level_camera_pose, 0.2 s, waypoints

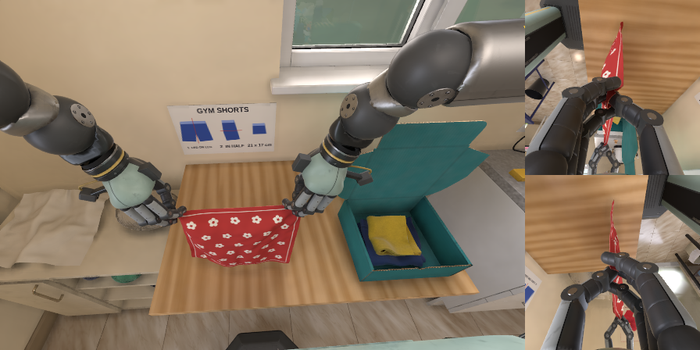R 74 387 260, -32 95 -2, 7 0 -100, 0, tips 0 -2 144, 23 -5 144, 0 11 149, -23 -5 144. L -192 392 243, 32 95 2, -8 1 100, 0, tips 0 2 144, 23 1 144, 0 -12 150, -23 3 144. Base. Camera 720, 0 75 66, 100 0 0
R519597315468595498507500400000t500500500i500500500m500500500r500500500 L452598311532595502492501600000t500500500i500500500m500500500r500500500 B500500500

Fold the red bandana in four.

R517599315471596499507501400000t500509495m500487494 L450600310529596501492501600000t500492496i500501500m500516493
